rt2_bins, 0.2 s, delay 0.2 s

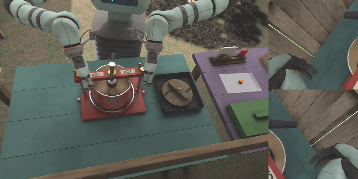R 573 -78 214, 1 0 -100, 90 44 1, 57, tips 17 2 104, 18 71 105, 3 72 105. L 523 148 212, 0 0 -100, -100 -3 0, 60, tips 7 0 104, 18 -72 105, 4 -72 106. Base. Camera 931 62 775, -52 6 -85, -5 99 10

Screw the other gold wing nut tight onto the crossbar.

0 128 128 128 128 128 128 123 127 129 128 128 128 128 128 128 128 128 128 129 128 128 128 122 130 126 128 128 128 128 128 128 128 128 128 128
